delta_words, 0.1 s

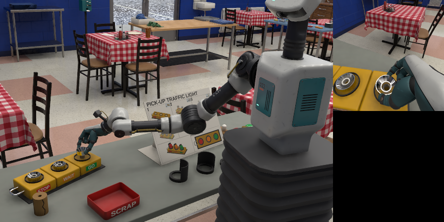R -334 761 1440, -43 82 -38, -67 0 74, 28, tips 15 16 124, 15 74 125, 6 45 63, -10 42 56, -22 42 51. Base. Camera 854, 2 37 93, 100 -4 0

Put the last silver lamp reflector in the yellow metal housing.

R down 5 away 2 close 15t501515498i502485497m500500500r499500501l501499501 B500500500
